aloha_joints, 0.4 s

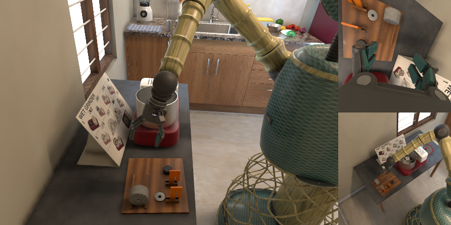R joints 134 10 47 109 110 39 -9, 710 106 218, 30 16 -94, 95 -2 30, 88. Torso joints 543. Base. Camera 651 792 803, -3 -83 -56, -100 1 5
[2.331, 0.173, 0.814, 1.895, 1.918, 0.682, -0.151, 0.78, 0.543, 0.000, 0.000, 0.000]

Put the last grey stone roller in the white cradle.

[2.144, 0.021, 0.909, 1.656, 2.050, 0.843, -0.261, 0.78, 0.543, 0.000, 0.000, 0.000]
